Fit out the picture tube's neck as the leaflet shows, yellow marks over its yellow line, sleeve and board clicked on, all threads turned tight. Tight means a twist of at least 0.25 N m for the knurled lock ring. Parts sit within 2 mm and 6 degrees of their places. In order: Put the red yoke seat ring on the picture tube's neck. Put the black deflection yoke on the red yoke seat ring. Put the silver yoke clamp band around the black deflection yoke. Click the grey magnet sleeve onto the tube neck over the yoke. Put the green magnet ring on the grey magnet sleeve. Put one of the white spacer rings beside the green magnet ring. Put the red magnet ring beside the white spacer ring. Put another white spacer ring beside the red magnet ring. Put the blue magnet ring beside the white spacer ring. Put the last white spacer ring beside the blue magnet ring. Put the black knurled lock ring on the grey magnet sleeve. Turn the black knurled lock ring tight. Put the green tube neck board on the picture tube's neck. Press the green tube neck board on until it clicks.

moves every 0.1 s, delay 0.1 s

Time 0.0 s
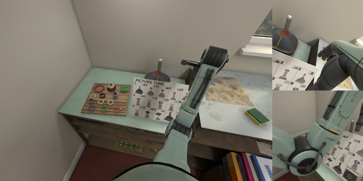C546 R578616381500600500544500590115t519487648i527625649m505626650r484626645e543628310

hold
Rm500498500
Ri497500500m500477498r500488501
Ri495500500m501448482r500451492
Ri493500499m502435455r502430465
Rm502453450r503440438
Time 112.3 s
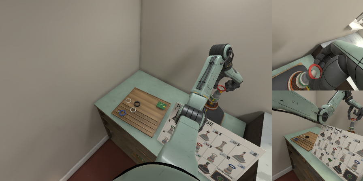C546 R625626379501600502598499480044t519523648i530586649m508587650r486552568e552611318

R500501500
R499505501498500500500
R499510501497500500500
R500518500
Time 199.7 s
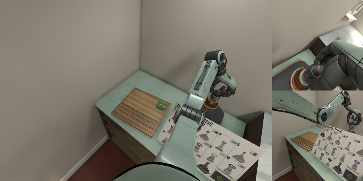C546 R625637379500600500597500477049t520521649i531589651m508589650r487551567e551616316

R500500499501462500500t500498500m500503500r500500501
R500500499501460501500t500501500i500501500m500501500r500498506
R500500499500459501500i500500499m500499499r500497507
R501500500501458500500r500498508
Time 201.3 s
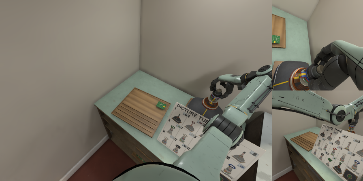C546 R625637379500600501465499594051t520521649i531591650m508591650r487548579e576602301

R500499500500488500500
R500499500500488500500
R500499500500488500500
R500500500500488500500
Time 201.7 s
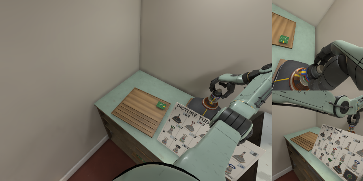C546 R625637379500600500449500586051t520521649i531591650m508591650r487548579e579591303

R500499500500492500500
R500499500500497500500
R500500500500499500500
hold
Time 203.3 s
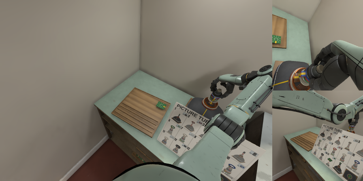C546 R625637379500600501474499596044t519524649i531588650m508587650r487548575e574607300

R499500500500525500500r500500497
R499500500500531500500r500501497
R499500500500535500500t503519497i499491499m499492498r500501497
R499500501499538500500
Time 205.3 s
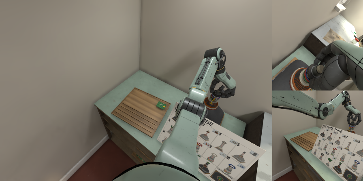C546 R625637379500600501585500447044t518524649i531587650m508587649r486552568e552604322

R500500500t503515497i499493499m500493498
Rt501506499i500497499m500497499
R500500501500498500500t500499500i500501500m500501500
R500501501500496500500
R500500500500493500500i500501500m500501500
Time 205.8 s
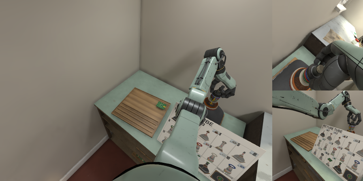C546 R625637379500600500586500449047t518522649i531589650m507588650r486552568e552605322

R500500500500484500500t500499500i500501500m500501500
R500501500500474500500t500498500i500502500m500503500
R500501499500469500500t500497500
R500500500500466500500t500498500i500501500
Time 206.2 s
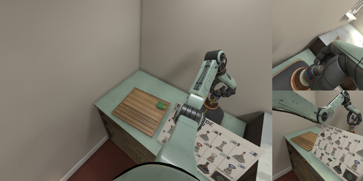C546 R625637379500600500597500476050t518521649i531590650m507590650r486552568e551616316

R500500500500462500500r500499503
R500500500501460500500t501501500r500499506
R500500499501459500500r500499506
R500500499501459501500m501500500r500499507
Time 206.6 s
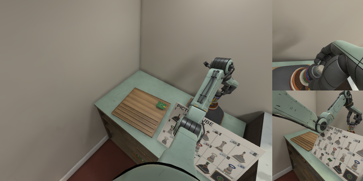C546 R625637379500600500594500533052t519520649i531591650m507592650r486551572e553625306

R500501499501458501500r501499505
R501500500501458501500r501498505
R501500500501458501500
R500499500501459501500
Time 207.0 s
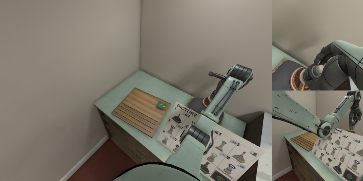C546 R625638379500600500556500583051t519520649i531591650m508592650r487549579e561624300

R500500500501460501500
R500500500501463501500
R500500499500466501500
R500500500500468501500
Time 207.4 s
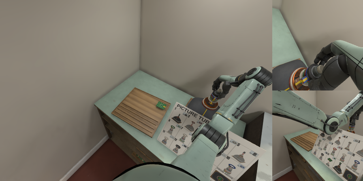C546 R625638379501600500500500600051t519520649i531591650m508592650r487548579e570614299

R500499500500475501500
R500499500501483501500
R500499499500487501500
R500500499500488500500
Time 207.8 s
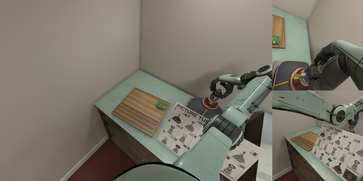C546 R625638379500600501466499594051t519520649i531591650m508592650r487548579e576602301

R500500500500488500500
R500500500500488500500
R500499500500488500500
R500499500500488500500
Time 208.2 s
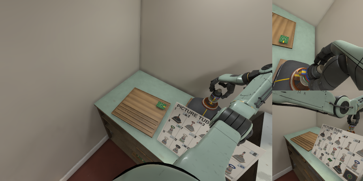C546 R625638379500600500449500586051t519520649i531591650m508592650r487548579e579591303

R500499500500492500500
R500499500500497500500
hold
hold
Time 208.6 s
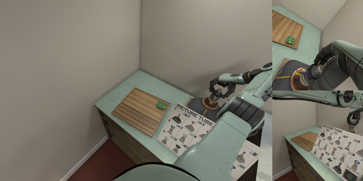C546 R625637379499600500440499580051t519520649i531591650m508592650r487548579e580583304

R500500500500501500500t500501500
R499500500500503500500t500505500i500496500m500496500
R500500500500505500500t500506500m500495500
R500500500500506500500t500501500i500495500
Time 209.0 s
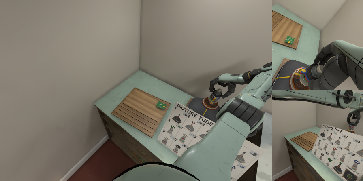C546 R625637379500600500443499582048t519522649i531589650m508590650r487548579e580588304

R500500500500510500500t501502500i499500500m499500500
R500501500500515500500t501508498i499497499m500497499r500500499
R500501500500517500500t502516497i499494499m500494498r500500497
R499500500500518500500t502520496i499491499m500492498r500500496
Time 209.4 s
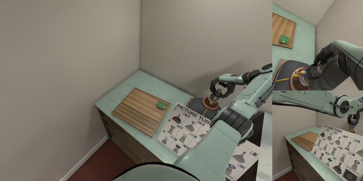C546 R625637379500600500458500591046t519523649i531588650m508588650r487548579e576601301

R499500500500518500500
R499500501500520500500m499492498r500500497
R499500501500526500500i499491498r500500497
R500500501500533500500r500500497
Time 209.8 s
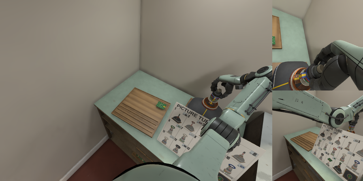C546 R625637379500600501488499599044t518524648i530588650m508588650r487548574e571614299

R500500501499536500500m500492498r500501497
R500500501499539500500r500501497
R499500501499540500500
R499500500500541500500r500501497
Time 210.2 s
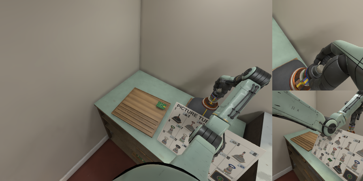C546 R625638379499600501543500590044t518524649i531587650m508587649r487549571e561624299

R500500500499542499500
R499500501499542499500
R499500501499542500500r499502499
R500500501498542500500
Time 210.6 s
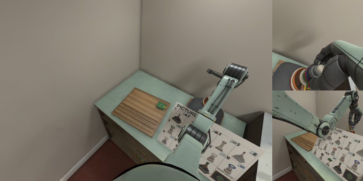C546 R625638379499600502588500547044t518524648i531587650m508587650r487550568e553626305

R500500501498541500500
R499500501498540500500
R500499501498538500500
R500499501499533500500
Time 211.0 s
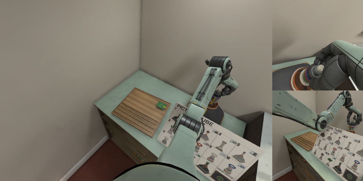C546 R625638379499600501599501487044t518524649i531587650m508587649r486552568e551616316

R500499500499530500500
R499499500499526500500
R499499500499515500500
R500499500
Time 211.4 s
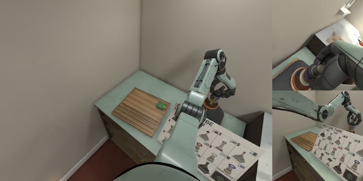C546 R625638379500600501585500448044t518524649i531587650m508587650r486552568e552604322

hold
hold
hold
hold
hold
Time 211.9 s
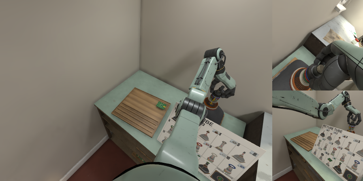C546 R625638379500600500585500447044t518524649i531587650m508587650r486552568e552604322

hold
Rt502513498i500494499m500495499
R500499500500498500500t501504500i500498500m500498500
R500499500500496500500t500499500i500501500m500501500
R500499500500492500500
R500500501500483500500t499500500i500501500m500501500
